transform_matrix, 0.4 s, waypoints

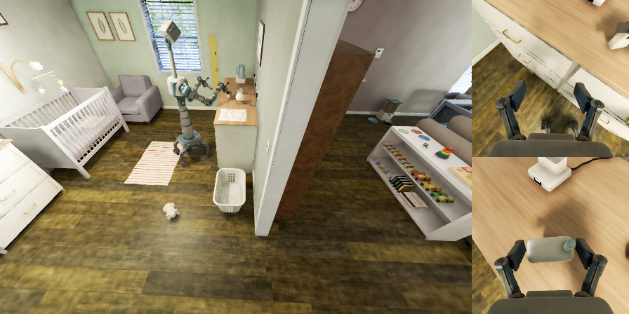R 718 -76 210, 69 16 -70, 21 -98 -2, 88. L 528 155 240, 71 0 -71, 1 -100 1, 85. Base. Camera -585 -2188 1233, 41 60 -69, 83 -56 1
right matrix: 0.689 0.213 0.693 0.718 0.137 -0.977 0.164 -0.076 0.712 -0.018 -0.702 0.210; gripper: 0.088
left matrix: 0.707 0.006 0.707 0.528 0.009 -1.000 0.000 0.155 0.707 0.006 -0.707 0.240; gripper: 0.085
base: 0.000 0.000 0.000

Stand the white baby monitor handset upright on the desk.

right matrix: 0.688 0.197 0.698 0.718 0.124 -0.980 0.155 -0.076 0.715 -0.020 -0.699 0.209; gripper: 0.048
left matrix: 0.702 0.009 0.712 0.528 0.009 -1.000 0.003 0.155 0.712 0.005 -0.702 0.240
